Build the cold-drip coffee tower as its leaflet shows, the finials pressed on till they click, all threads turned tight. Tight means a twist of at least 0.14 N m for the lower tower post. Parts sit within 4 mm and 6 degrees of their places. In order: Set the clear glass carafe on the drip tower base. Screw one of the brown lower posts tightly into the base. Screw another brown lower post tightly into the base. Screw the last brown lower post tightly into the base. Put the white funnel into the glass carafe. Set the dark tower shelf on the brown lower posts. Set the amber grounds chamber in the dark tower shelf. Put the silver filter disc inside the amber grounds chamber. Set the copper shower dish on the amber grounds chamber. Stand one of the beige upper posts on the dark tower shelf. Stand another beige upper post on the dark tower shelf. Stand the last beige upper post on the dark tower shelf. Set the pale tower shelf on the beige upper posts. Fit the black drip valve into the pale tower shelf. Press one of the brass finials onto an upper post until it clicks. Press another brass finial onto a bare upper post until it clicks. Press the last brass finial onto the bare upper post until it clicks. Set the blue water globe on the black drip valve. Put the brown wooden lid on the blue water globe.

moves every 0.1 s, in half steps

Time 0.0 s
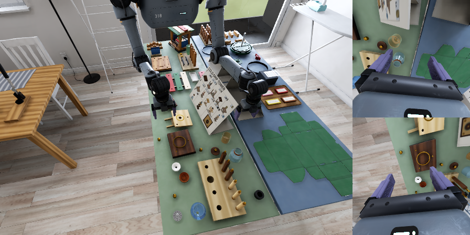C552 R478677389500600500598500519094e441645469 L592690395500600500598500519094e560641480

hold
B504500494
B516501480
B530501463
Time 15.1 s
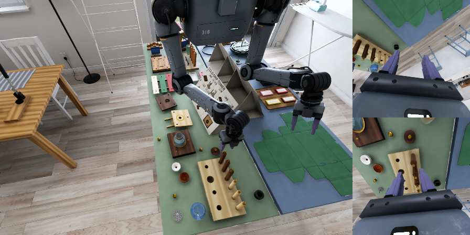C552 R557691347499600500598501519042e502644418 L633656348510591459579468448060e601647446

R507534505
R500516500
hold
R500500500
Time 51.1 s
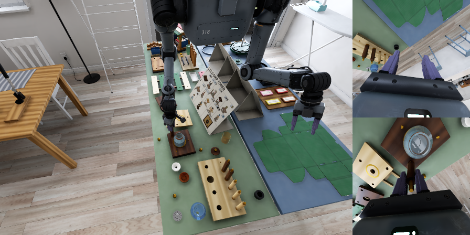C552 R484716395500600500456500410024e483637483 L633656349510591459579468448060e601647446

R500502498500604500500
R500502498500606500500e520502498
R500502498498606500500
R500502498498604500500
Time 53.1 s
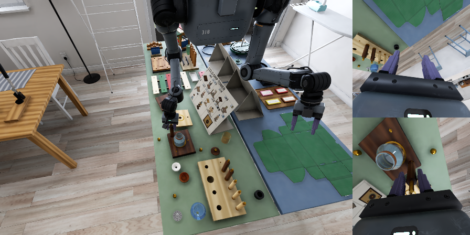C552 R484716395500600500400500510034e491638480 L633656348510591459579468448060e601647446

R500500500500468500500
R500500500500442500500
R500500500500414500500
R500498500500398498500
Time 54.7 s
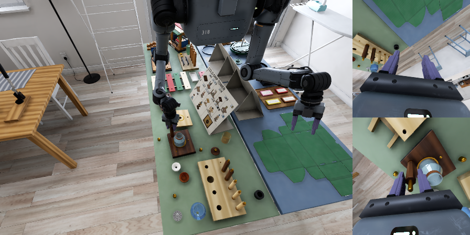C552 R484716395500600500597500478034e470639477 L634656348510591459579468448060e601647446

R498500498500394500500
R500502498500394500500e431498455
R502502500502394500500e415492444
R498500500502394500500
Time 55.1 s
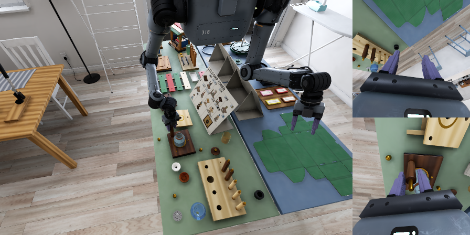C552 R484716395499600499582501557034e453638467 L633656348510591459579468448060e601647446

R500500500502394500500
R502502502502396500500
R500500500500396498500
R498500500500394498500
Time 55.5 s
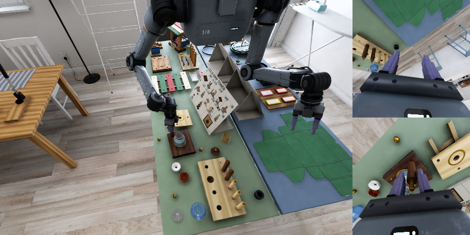C552 R484716395500600500514501599034e436633454 L633656348510591459579468448060e601647446

R500500500500394500500
R502500500500412500500
R500500500500438500500e480486474
R500500500500464500500
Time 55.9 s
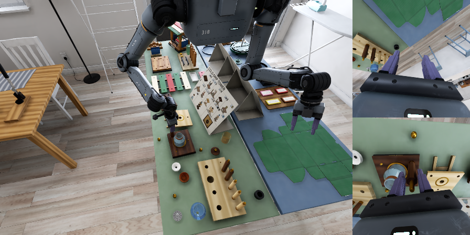C552 R484716395500600499456500590034e428628444 L633656348510591459579468448060e601647446

hold
R500500500500498500500
hold
R500500500500500500483
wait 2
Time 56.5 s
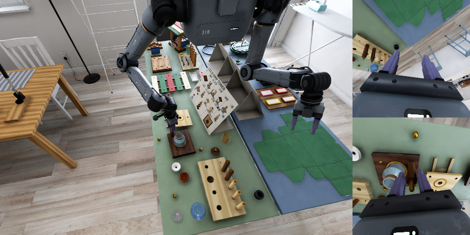C552 R484716395500600500453500588034e427627443 L633656348510591459579468448060e601647446

hold
hold
hold
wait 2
R500500498500500498504
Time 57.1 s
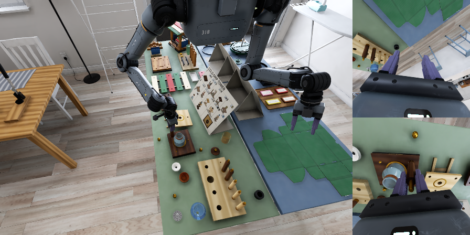C552 R484716395500600500453500589024e427627443 L633656349510591459579468448060e601647446

R500500498500512498500
R502500498500528500500
R502500498500552500500
R502500498500580498500
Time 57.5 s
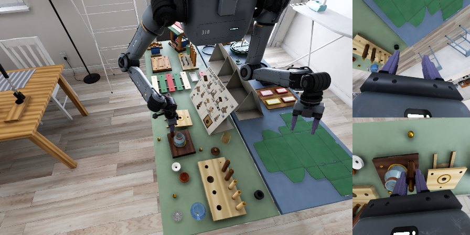C552 R484716395500600500474500597024e429629446 L633656349510591459579468448060e601647446

R502500498500596498500e542526553
R502500498500600500500
R502500498500600500500
R502500498500602500500
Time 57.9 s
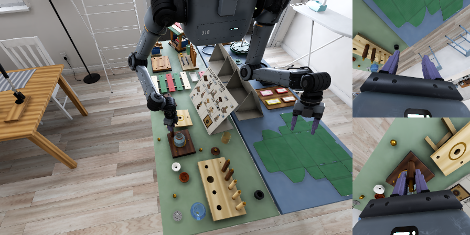C552 R484716395500600500538500593024e440635457 L633656349509591459579468448060e601647446

R502500498500602500500e576524560
R502500498500602498500
R502500498500602498500
R502500498500602500500
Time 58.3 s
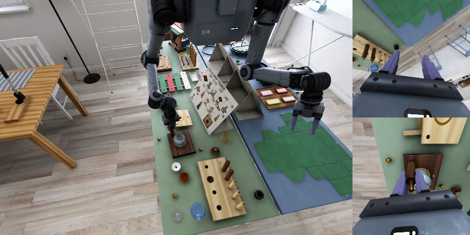C552 R484717395500600500595500530024e457639469 L633656349510591459579468448060e601647446

R502500498500602500500
R502500498500602500500
R502500498500602498500
R502500498500602498500
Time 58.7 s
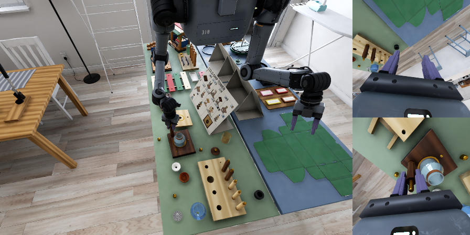C552 R484717395500600500589500455024e471639477 L633657349510591459579468448060e601647446

R502500498500602500500
R502500498500602500500
R502500498500602500500
R502500498500602500500
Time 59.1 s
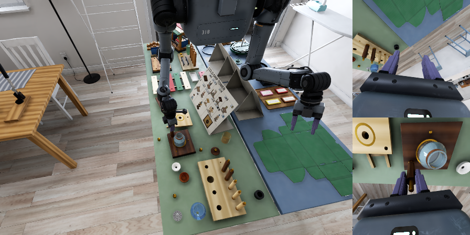C552 R484717395500600500531500405024e478638481 L633656349510591459579468448060e601647446

R502500498500600498500
R502500498500600498500
R502500498500602500500
R500500498500602500500e515500501
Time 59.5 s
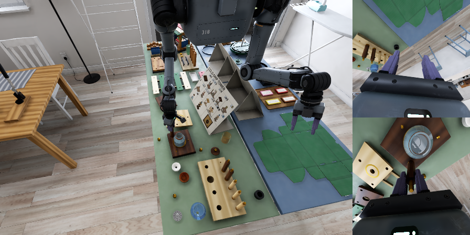C552 R484717395500600500456500410024e484637483 L633656349510591459579468448060e601647446

R502500498500602500500
R502500498500602500500
R502500498498600500500
R502500498498598500500
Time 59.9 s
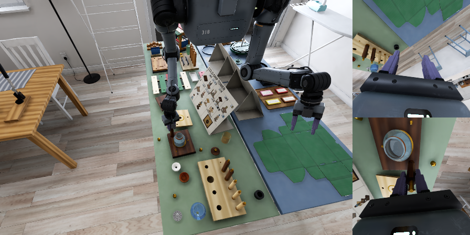C552 R484717395500600500406500467024e488638482 L633656349510591459579468448060e601647446

R500500500500584500490
R500500500500560500500e507502496
R500500500500534500500
R500500502500514500500
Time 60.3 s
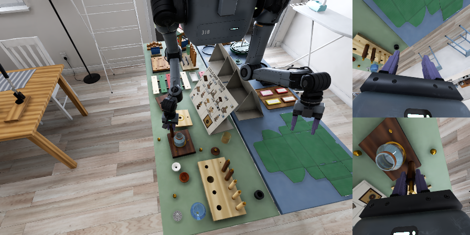C552 R484717395500600500401500513024e491638481 L633656348510591459579468448060e601647446

hold
R500500500500500500504
hold
hold
R500500500500500500514
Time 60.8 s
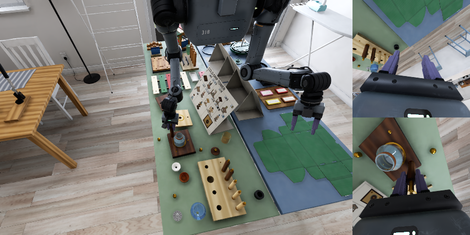C552 R484717395500600499401500514031e491638481 L633656348510591459579468448060e601647446

hold
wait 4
R500500500500500500479
hold
hold
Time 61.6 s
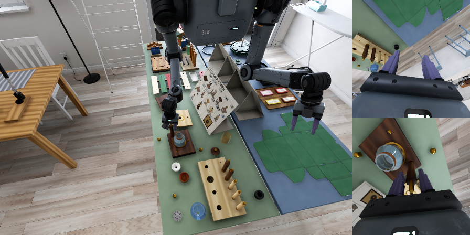C552 R484717395500600499401500514037e491638481 L633656348510591459579468448060e601647446

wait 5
R500500500500500500504
hold
R500500500500502500500
R500500500500506500500
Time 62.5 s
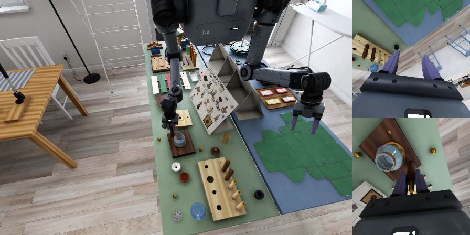C552 R484717395500600499401500514024e491638481 L633656348510591459579468448060e601647446

R500500500500508500500e496500501
R500500500500510500500e496500501
R500500500500510500500
R500500500500510500500
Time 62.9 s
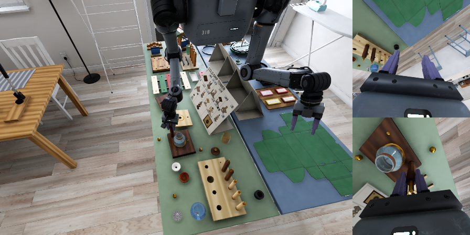C552 R484717395500600499402500520024e491638481 L633656348510591459579468448060e601647446

R500500500500508500500
R500500500500508500500
Re496498501
R502500500500504500500
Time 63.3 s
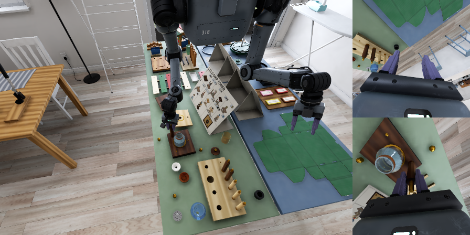C552 R484717395500600499403500524024e491638481 L633656348510591459579468448060e601647446

hold
hold
R500500500500502500490
hold
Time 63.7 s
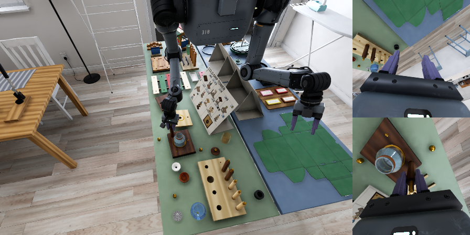C552 R484717395500600499403500525024e490638481 L633656348510591459579468448060e601647446

hold
hold
hold
hold
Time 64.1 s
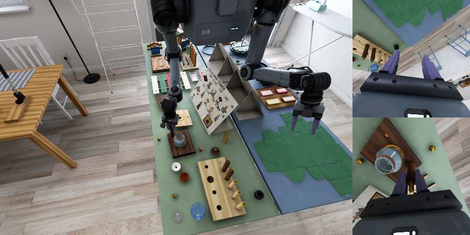C552 R484717395500600499403500526024e491638481 L633656348510591459579468448060e601647446

hold
hold
hold
hold
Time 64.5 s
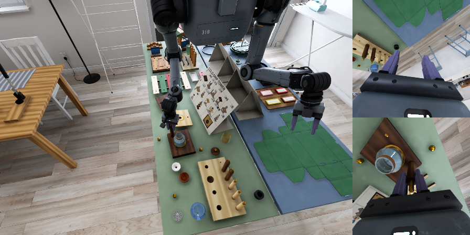C552 R484717395500600499403500525024e491638481 L633656348510591459579468448060e601647446

R502500500500504500500
hold
R500500500500500500500
hold
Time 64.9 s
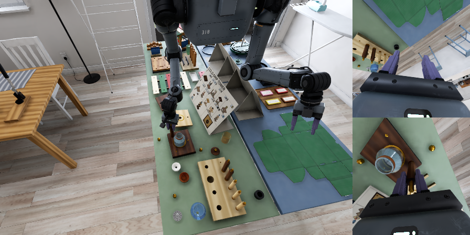C552 R484717395500600499403500526024e491638481 L633656348510591459579468448060e601647446

hold
hold
hold
R500500500500500500514
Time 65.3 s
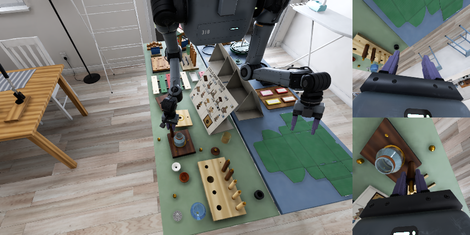C552 R484717395500600499403500526024e491638481 L633656348510591459579468448060e601647446

hold
hold
hold
hold
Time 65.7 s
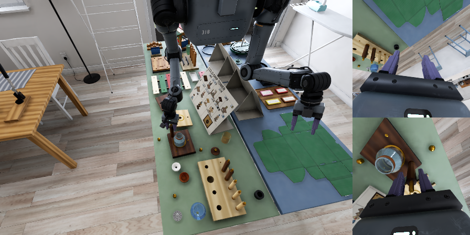C552 R484717395500600499403500526038e491638481 L633656348510591459579468448060e601647446

hold
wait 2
R500488500
R500474500
R498452500
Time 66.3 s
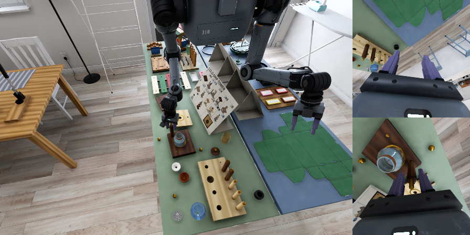C552 R484714395500600499403500526038e488638482 L633656348510591459579468448060e601647446

R498434498e422502496
R489422498500496500500e401500486
R477416497500490500500e408494489
R445416491502478500500e445494493
